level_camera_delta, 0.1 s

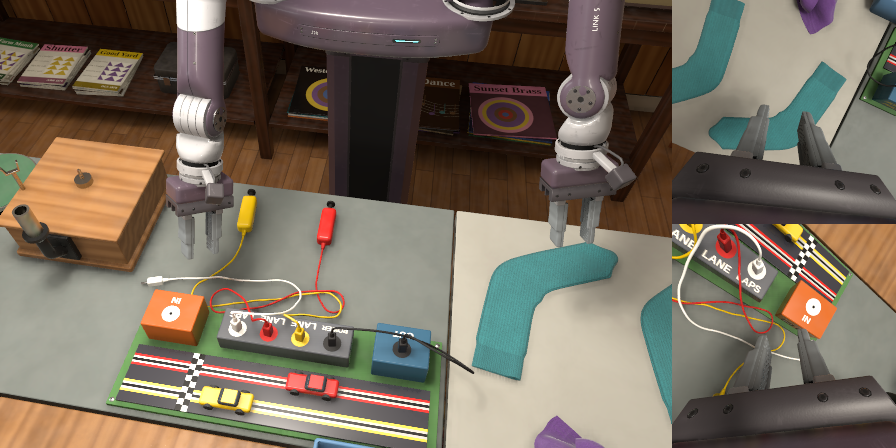R -229 747 556, -10 89 -44, -80 -34 -50, 34. L 363 685 532, 10 92 -39, -99 7 -9, 36. Base. Camera 891, 0 78 63, 100 0 0

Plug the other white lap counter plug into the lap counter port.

R475506512521469510500 L500500500
